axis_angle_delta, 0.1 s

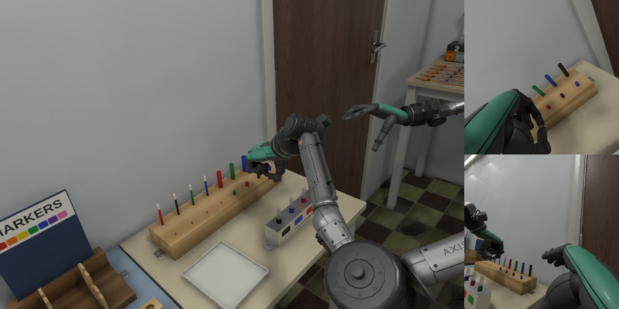R 488 -127 141, 31 79 -53, 69 19 70, 96, tips 15 -12 123, 21 106 124, 4 106 125, -13 107 122, -28 104 102. L 584 181 114, 11 0 -99, -99 6 -11, 0, tips 17 -36 106, 19 -53 108, 7 -43 71, -9 -40 64, -22 -40 58. Base. Camera 114 709 610, 64 -57 -51, -70 -70 -10

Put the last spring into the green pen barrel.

right position: 0.0 0.0 0.0; thumb: 0.0 0.0 0.0; index: 0.0 0.0 0.0; ring: 0.0 0.0 0.0
left position: -3.6 -4.1 0.5; rotation: 0.03 0.05 -1.00 9.0; thumb: 0.0 -0.1 -0.1; index: 0.0 0.2 -0.1; middle: 0.0 0.0 0.0; ring: 0.0 0.0 0.0; little: 0.0 0.0 0.0
base: 0.0 0.0 0.0
